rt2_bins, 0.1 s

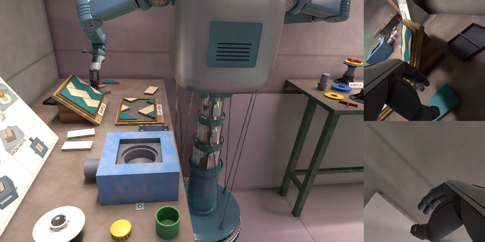R 369 -310 212, 0 0 -100, 100 -1 0, 32, tips 15 23 124, 24 70 125, 7 70 126. L 267 543 61, 0 0 -100, 100 -3 0, 44, tips 15 -18 124, 23 -77 126, 7 -76 125. Base. Camera -956 294 490, 87 -14 -47, -14 -99 5

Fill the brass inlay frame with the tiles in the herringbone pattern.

0 128 128 128 128 128 128 171 128 128 128 128 128 128 128 128 128 128 127 122 127 127 126 138 128 128 128 128 128 128 128 128 128 128 128 128
